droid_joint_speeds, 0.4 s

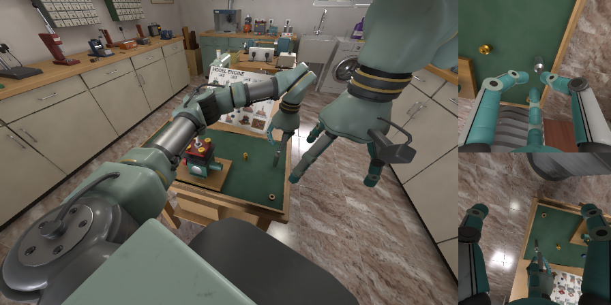R joints 112 14 -77 104 -110 127 140, 383 -5 292, 0 0 -100, 0 100 0, 142, tips 0 -82 147, 71 41 147, -71 41 147. L joints 89 23 -77 78 -140 128 -23, 576 129 137, 0 0 -100, 85 -53 0, 22, tips 0 19 147, 16 -9 146, -16 -9 147. Torso joints 275. Base. Head 33 44. Camera 95 45 534, 60 39 -70, 55 -84 0

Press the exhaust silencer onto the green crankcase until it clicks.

[0.00, 0.00, 0.00, 0.00, 0.00, 0.00, 0.00, 0.00, 0.000, 0.000, 0.000, 0.000, 0.000, 0.000, 0.000, 0.000, 0.000, 0.00, -0.01, -0.01, -0.02, 0.00, -0.01, 0.00, 0.85, 0.000, 0.000, 0.000, 0.000, 0.000, 0.000, 0.000, 0.000, 0.000, 0.000, 0.000, 0.000, 0.000, 0.00, 0.00]
